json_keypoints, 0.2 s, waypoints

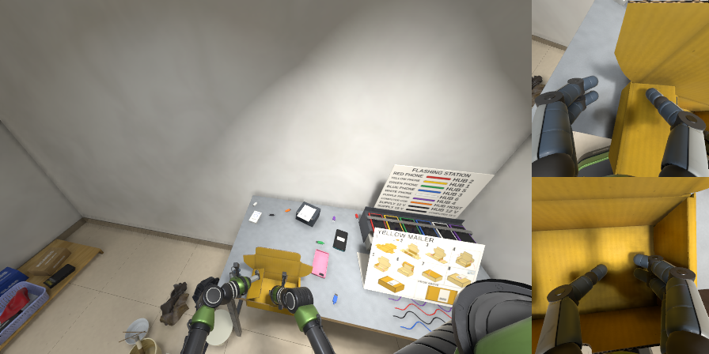R 453 -180 843, 34 -25 -90, -38 -92 11, 36, tips 0 -27 145, 12 26 146, -12 26 147. L 550 -30 912, 68 -31 -67, -26 -95 18, 66, tips 0 45 145, 12 -38 147, -12 -39 146. Base. Head -13 37. Camera 112 -20 1776, 78 -18 -60, -22 -98 0
{"right": {"points": [412.0, -150.1, 951.7, 463.9, -154.6, 840.0, 442.5, -206.1, 846.3], "thumb": [0.0, -27.2, 145.2], "index": [11.5, 26.0, 146.1], "middle": [-11.5, 26.1, 147.1]}, "left": {"points": [468.8, 7.0, 992.4, 538.9, -71.4, 920.2, 561.2, 10.7, 904.5], "thumb": [0.0, 45.1, 145.4], "index": [11.5, -38.4, 146.6], "middle": [-11.5, -38.5, 146.3]}, "base": [0.0, 0.0, 0.000], "head": [-0.224, 0.642]}

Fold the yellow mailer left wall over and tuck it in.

{"right": {"points": [413.2, -148.3, 940.8, 466.3, -146.0, 826.9, 437.7, -214.9, 837.0], "thumb": [0.0, -46.3, 147.5], "index": [11.5, 25.8, 145.7], "middle": [-11.5, 26.1, 147.2]}, "left": {"points": [470.9, 1.5, 982.5, 535.1, -80.2, 912.3, 558.8, -13.6, 894.3], "thumb": [0.0, 38.0, 145.4], "index": [11.5, -35.3, 146.6], "middle": [-11.5, -35.4, 146.3]}, "base": [-0.1, 0.0, 0.000]}
